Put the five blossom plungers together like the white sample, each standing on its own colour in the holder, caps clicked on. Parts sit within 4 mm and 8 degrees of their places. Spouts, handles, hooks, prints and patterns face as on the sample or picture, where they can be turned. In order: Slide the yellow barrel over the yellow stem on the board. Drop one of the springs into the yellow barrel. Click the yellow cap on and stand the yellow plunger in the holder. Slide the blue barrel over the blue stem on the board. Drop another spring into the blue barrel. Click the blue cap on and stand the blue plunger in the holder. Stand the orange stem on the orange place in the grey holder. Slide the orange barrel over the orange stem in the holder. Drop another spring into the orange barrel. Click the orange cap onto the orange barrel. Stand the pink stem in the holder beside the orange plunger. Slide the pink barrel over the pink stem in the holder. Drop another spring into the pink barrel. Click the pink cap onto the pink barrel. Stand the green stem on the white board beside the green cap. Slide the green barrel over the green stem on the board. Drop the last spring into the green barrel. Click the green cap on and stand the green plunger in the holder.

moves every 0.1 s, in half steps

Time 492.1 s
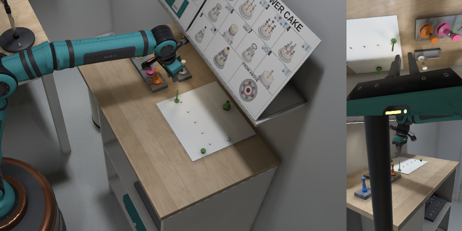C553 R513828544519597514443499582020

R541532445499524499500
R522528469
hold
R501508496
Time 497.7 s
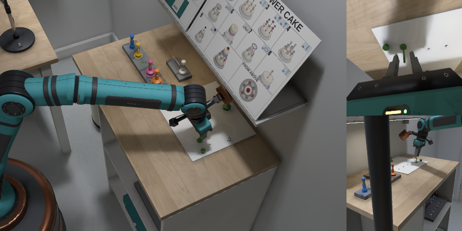C553 R538842492521597512450500587029

hold
R500490503501500496500
R510480507503500494500
R530474521507500487500
R555472538513500479500
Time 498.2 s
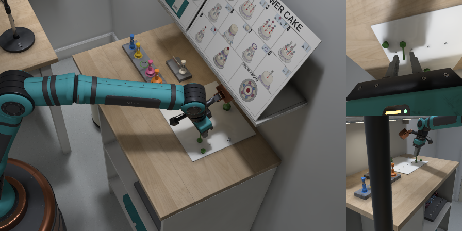C553 R540840493523596514450500587029

R574478562518500470500
R578482580521500465500
R574488599521500462500
R570494611521500462500
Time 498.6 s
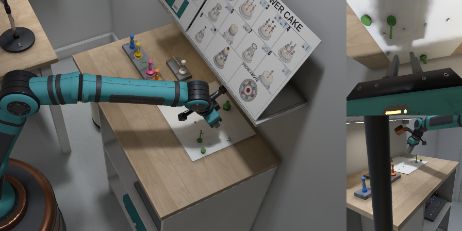C553 R552837504539589523450500587029

R566500618520500466500
R563504618518500467500
R554504610517500472500
R539506595514500477500
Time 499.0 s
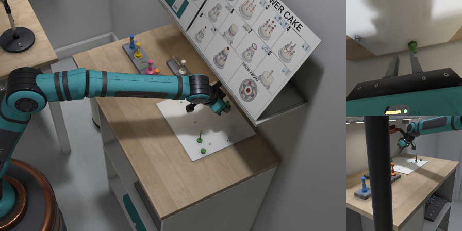C553 R563838522554578531450500587029

R522504569510500484500
R509502540507500490500
R502498518
hold
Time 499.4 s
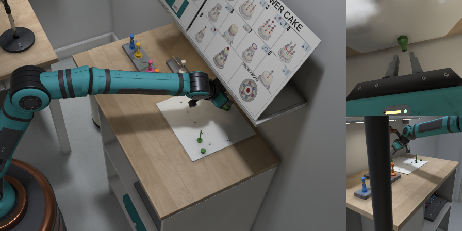C553 R566839531560572535450499587029

hold
hold
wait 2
R496506501499500499500
R496520501
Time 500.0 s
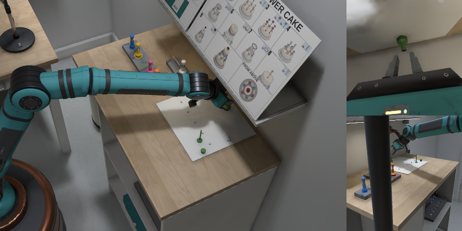C553 R566839531560572535450500587029

R497530503
R497532503
R499526501
hold
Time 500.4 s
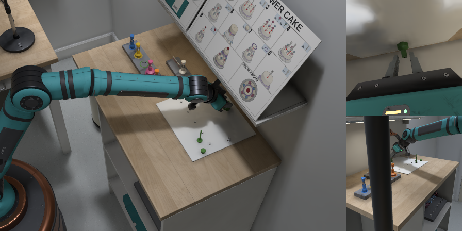C553 R566844531560572535450500587029

hold
hold
hold
R497498500500500500471
hold
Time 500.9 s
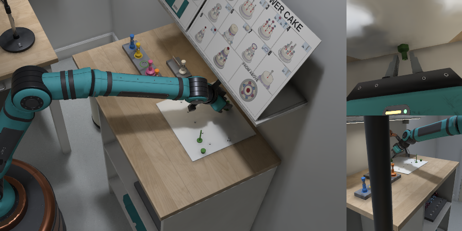C553 R566845531560572535450500587029

hold
hold
R497494500
R490484496
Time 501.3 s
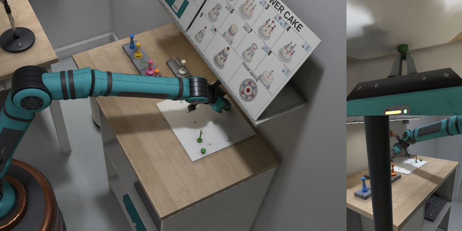C553 R566845531560572535450500587013

R479474487
R453466471
R429462452
R408462440
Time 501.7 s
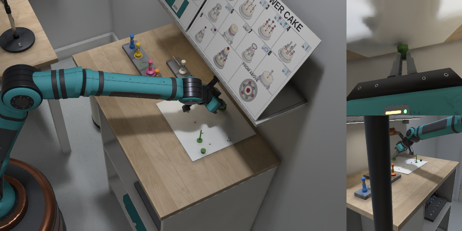C553 R559841526560572535450500587013

R396460434
R389462433
R391462431
R402464428500498500500
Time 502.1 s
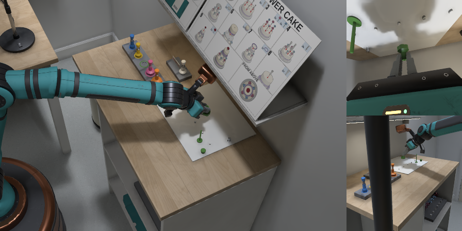C553 R542835515560572535450500587013

R420464421500496500500
R449460410500494500500
R474454401
R500460407499496501500
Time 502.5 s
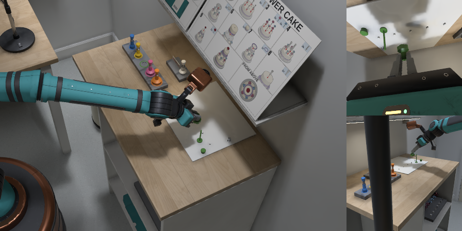C553 R534829501560571537448500585013

R515472422
R521488448
R520496469
R513498484
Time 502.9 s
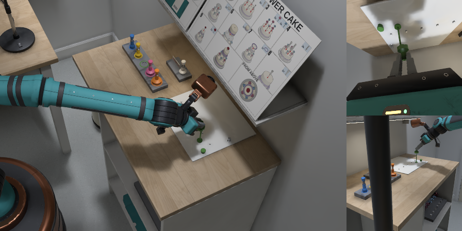C553 R537827492559572537447500585013

R506498494
hold
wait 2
R499506501
R499524501501498499500
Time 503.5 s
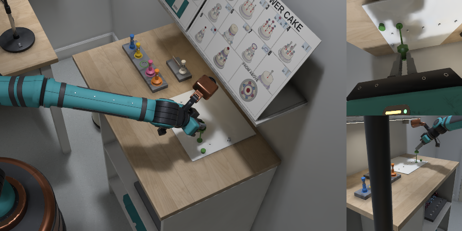C553 R538827491559572537447500585013

R499544501
R497558500
R497564500
R497566500
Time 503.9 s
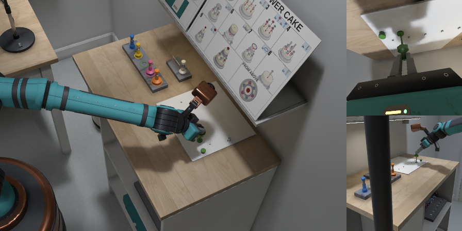C553 R538835491559571538446500584013

R497562500
R499548501
R497532500
hold
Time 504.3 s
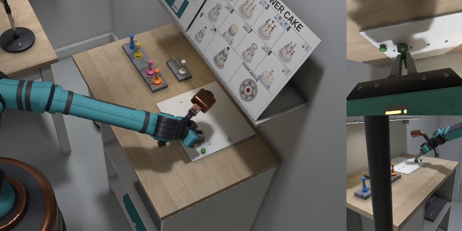C553 R538844491559571538446500584013

R497504500
hold
hold
hold
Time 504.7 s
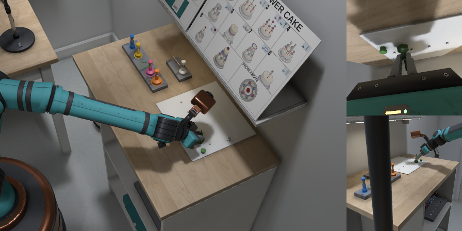C553 R538845491559571538446500584013

R499498501500500500512
hold
hold
hold
R496486501
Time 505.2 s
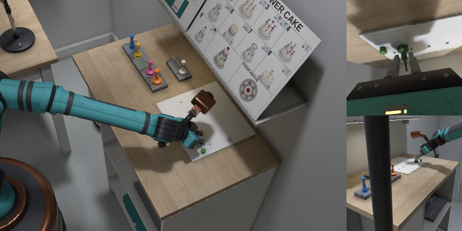C553 R538846491559571538446500584025

R494470500
R489444494
R477420486
R474416480499502501500
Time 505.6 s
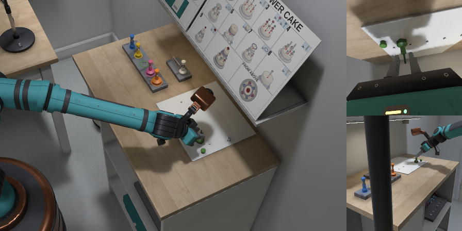C553 R537839491559571538446500584025

R482428482497504503500
R511456489494506509500
R555484498490506516500
R591508505487506521500
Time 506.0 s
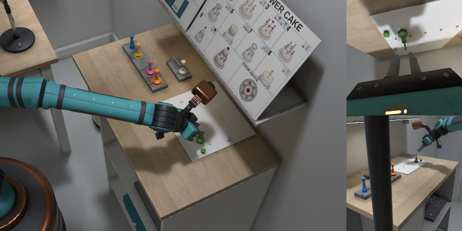C553 R538830488557575534448500586025

R610524511485506524500
R615536515485508524500
R612544518485510524500
R598550518487510521500
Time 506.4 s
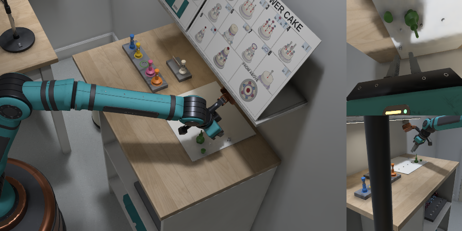C553 R556836490547585526452500588025

R576552517490508518500
R550546512494506511500
R526536508
R509522503499502501500
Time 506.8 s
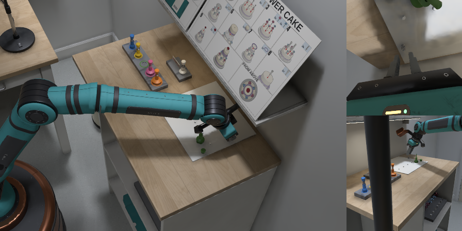C553 R567844492540589520455500589025

hold
R499502501
hold
hold
